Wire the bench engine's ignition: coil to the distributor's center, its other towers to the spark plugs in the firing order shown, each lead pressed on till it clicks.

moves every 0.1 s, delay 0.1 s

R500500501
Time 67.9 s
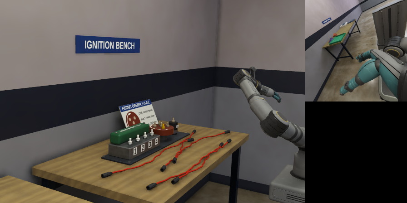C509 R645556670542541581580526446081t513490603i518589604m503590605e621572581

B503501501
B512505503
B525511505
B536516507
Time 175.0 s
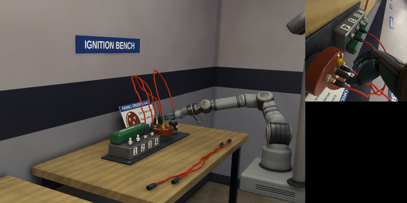C509 R528601727438545564426490434043t513512604i518567605m503567605e649567694

R546513503478508495500
R548515505479509494500
R550516505480510493500
R551517504481512493500
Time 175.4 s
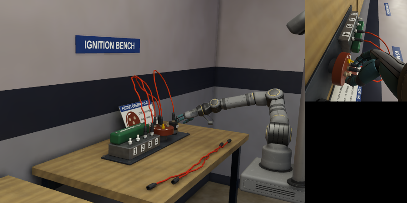C509 R545606728448565556418480446043t513512604i518567605m503567605e660563691

R552517503483514493500
R551516501484515493500
R551515499485516492500
R549513496486518492500
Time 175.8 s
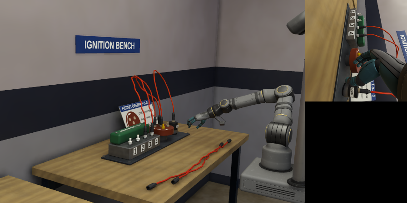C509 R563613729463579548409479465043t513512604i518567605m503567605e669557684

R547512493487519492500e504469464
R543510490489520493500e499469462
R540508488490520493500e495470461
R537507485490520494500e491472459
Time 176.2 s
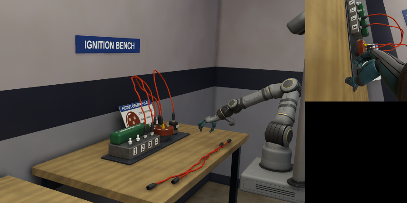C509 R580617727481589542402484490043t513512604i518567605m503567605e672547672

R533505482491521494500e487473458
R529506479491521495500e482475457
R525506478492521495500
R519512480493520496500
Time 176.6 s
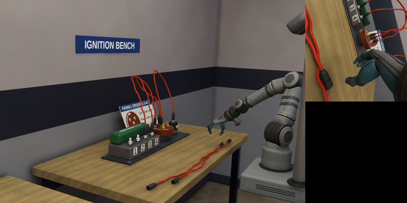C509 R593619720497594535402491517043t513512604i518567605m503567605e669538657

R514515483494517496500
R508513490496511498500
hold
hold
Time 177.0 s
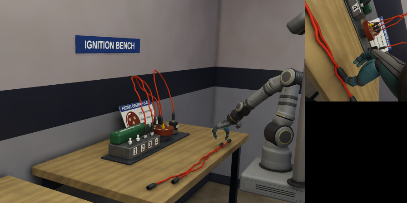C509 R598623715507596529406496535043t513512604i518567605m503567605e662533647

hold
R499500500
hold
R500507501500501500500t500506500i500495500m500495500
R500519504500503500500
R499525505500504500500i500495500m500495500
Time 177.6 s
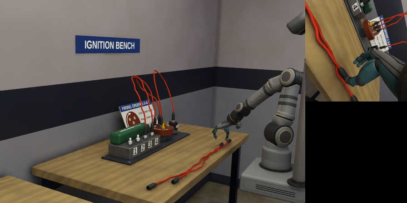C509 R598624715507596529407496536041t513513605i518566605m503566605e661533647

R497521505t500504500i500496500m500496500
R493513506t500504500m500499500
R487507508t501515497i499491498m501496499
R487505507t500502500i500499500m501500500
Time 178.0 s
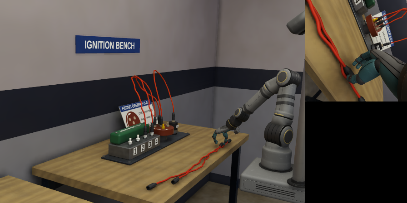C509 R598631716508596528408496539029t513519605i518560605m503561605e659534654

R494505503t501510497i500493498m500496499
R501505499t500494501i500503501m500500501
Rt500493501
R501502499t500491502m500501501
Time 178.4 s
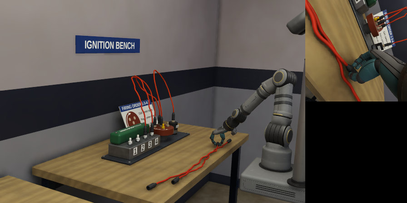C509 R595633718508596528408496539018t513526603i518554604m504558604e657534657

Rt500497500
hold
hold
hold
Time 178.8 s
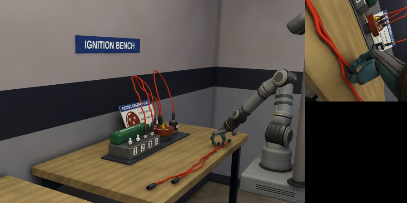C509 R595634717508596528408496539027t512519604i518558605m504559605e657535657

Rt500500501
R500501501
hold
hold
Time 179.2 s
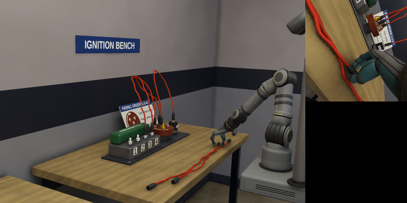C509 R595634717508596528408496539027t512519605i518558605m504559605e657535657

Rt501501500
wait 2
R500501502t500507500i500495500m500495500
R500502502
Rt500506500i500495500m500495500
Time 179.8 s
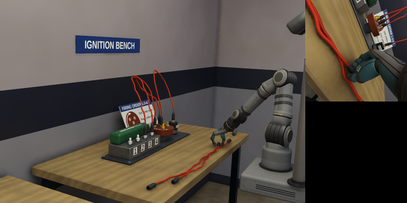C509 R595634718508596528408496539021t513523605i518556605m504557606e657535657

Rt500507500i500495500m500494500
Rt500502499i500495500m500499500
Ri500494500
Rt501509498i500497499m500496499
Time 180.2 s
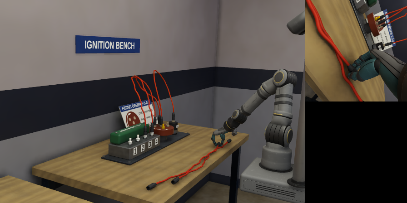C509 R595634718508596528408496539016t512524605i518551606m504554606e657535657

Rt502518495i500493497m500493498
Rt503524492i499489495m500492497
R499499501t502524491i499487494m500492496
R493489503498502502500m500491496
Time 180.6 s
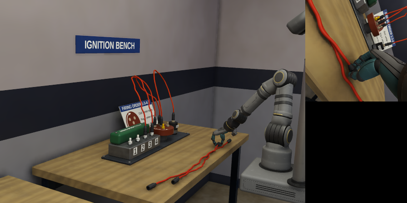C509 R595634718508596528408496539012t513527605i517551605m503553606e657535658

R486478506495505504500t502519493i500489496m501493497
R477472510492510508500t501516495i500491497m501494498
R470472512490513511500
R463474514489515513500
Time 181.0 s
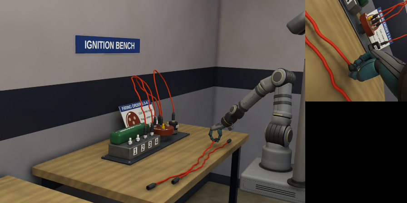C509 R590627720504598521412494546012t513527605i518551605m504553606e654534655

R459475515489516514500
R456476515490517514500
R455476514491517514500
R455478511492517514500
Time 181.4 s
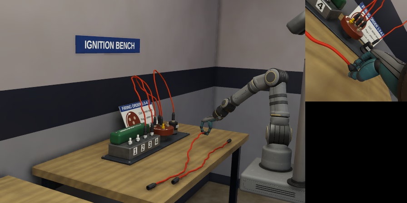C509 R575618724491599508424488564013t513527605i518551605m504553606e646533655

R456479509493517515500
R458481506493517516500
R460482505494517517500
R463484503495517517500
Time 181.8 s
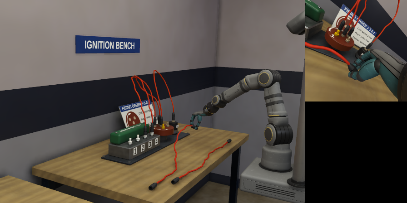C509 R560611726475597502441483579013t513527605i518551605m504553606e638534656

R466485502495517517500
R469485500495516518500
R471486499496516518500
R474487499496516518500
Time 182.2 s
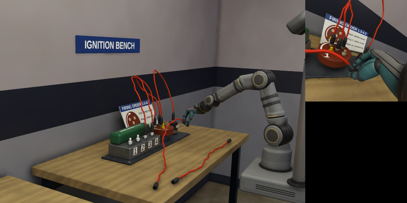C509 R547605726456590502463479590013t512527605i518551605m504553606e631535654

R475488498496515518500
R477488499497515519500
R479490499497515519500
R480491500497514519500
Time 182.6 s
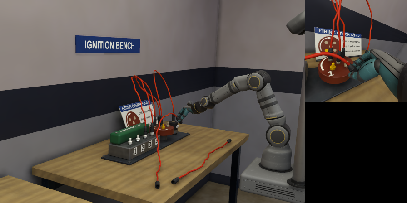C509 R538601726438578508485478596013t512527605i517551605m504554606e623536649

R480492500496514519500
R481494501496514520500
R482495500497514520500
R482496501497514520500
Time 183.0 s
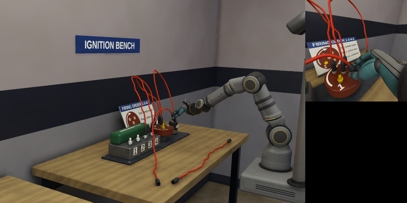C509 R530598725423562516506483598013t512527605i517551605m504554606e617538645

R483498502497514520500m500492497
R483500502497513520500
R483502502497513519500
R483506503497512518500
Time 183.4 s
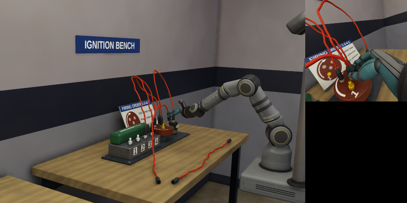C509 R524596726414543527526491596013t511527605i517551605m504554606e611541644

R484509504497510516500
R489508504498507511500
hold
hold
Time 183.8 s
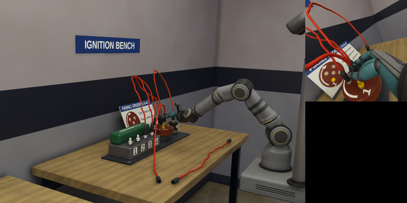C509 R519599727411530535537500593013t511527605i517551605m504554606e604547645

Rt504517495
Rt504519493i500489496m500491496
Rt504521493i500488496m500490496
Rt503519493i499489496m500491496
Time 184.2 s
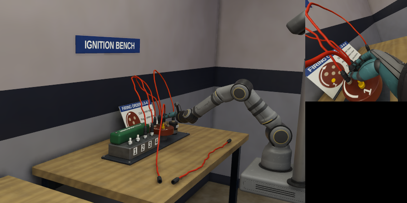C509 R519599727411529536538500593012t512527605i518550605m504554606e604547645

Rt503517495i499491497
Rt503516495i499492497m500492497
hold
hold
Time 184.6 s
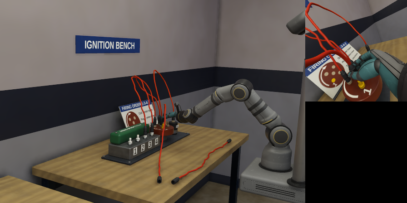C509 R519599727411529536538500593012t513527605i518550605m503553606e604547645

hold
R499502500
R497506500
R497507500
R499507500
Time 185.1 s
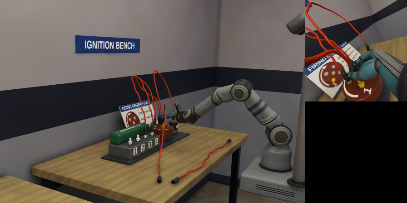C509 R518600727411529536538500593013t513527605i518550605m503553606e603548645

R500508500
R501509500
R500507500
hold
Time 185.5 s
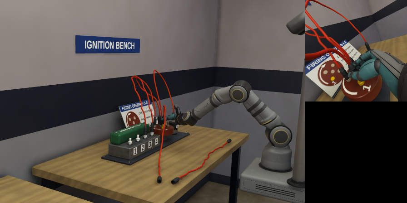C509 R518602727411529536538500593012t513527605i518551605m503553606e602549645

hold
hold
R500504501t502523491i499487495m501491496
R499507501t502527488i499484493m501489495
R498511500t503530486i499482492m500488494
